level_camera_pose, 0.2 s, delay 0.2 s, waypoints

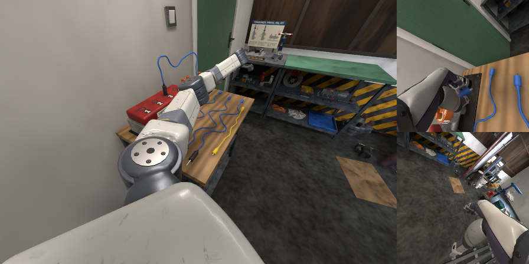R 522 343 43, 0 100 0, 90 0 44, 96, tips 15 -12 123, 21 106 124, 4 106 125, -13 107 122, -28 104 102. L 125 342 832, -35 92 15, 13 21 -97, 10, tips 17 -34 123, 20 -60 125, 4 -57 125, -12 -51 120, -28 -54 109. Base. Head 64 43. Camera 481, 0 69 73, 100 0 0
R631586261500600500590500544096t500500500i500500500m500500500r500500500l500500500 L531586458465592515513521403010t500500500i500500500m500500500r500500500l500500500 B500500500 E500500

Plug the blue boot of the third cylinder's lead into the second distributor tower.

L528561455441579515499518402000t501472488i500519492m501509496r500501500 B500499499
